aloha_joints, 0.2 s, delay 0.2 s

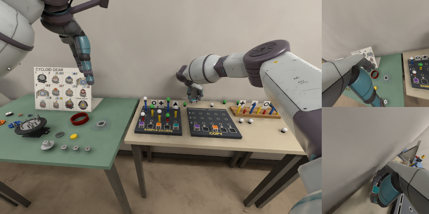R joints -46 131 47 60 80 -80 116, 825 -683 854, 0 0 -100, -22 -97 0, 24, tips 21 35 153, 33 79 155, 9 81 154. L joints 118 19 -54 105 55 -115 65, 718 -41 1207, 0 0 -100, -100 0 0, 119, tips 22 14 152, 30 -130 154, 6 -130 154. Torso joints 383. Base. Camera 230 -44 1351, 71 -42 -56, -50 -86 0
[2.055, 0.330, -0.946, 1.825, 0.959, -2.008, 1.140, 1.00, 0.022, 0.014, 0.152, 0.030, -0.130, 0.154, 0.006, -0.130, 0.154, -0.801, 2.293, 0.822, 1.044, 1.396, -1.403, 2.025, 0.20, 0.021, 0.035, 0.153, 0.033, 0.079, 0.155, 0.009, 0.081, 0.154, 0.383, 0.000, 0.000, 0.000]

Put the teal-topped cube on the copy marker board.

[2.056, 0.330, -0.947, 1.824, 0.959, -2.008, 1.139, 1.00, 0.022, 0.014, 0.152, 0.030, -0.130, 0.154, 0.006, -0.130, 0.154, -0.613, 2.080, 0.764, 1.400, 1.242, -1.379, 1.941, 0.07, 0.022, 0.046, 0.150, 0.032, 0.073, 0.153, 0.009, 0.077, 0.153, 0.382, 0.000, 0.000, 0.000]
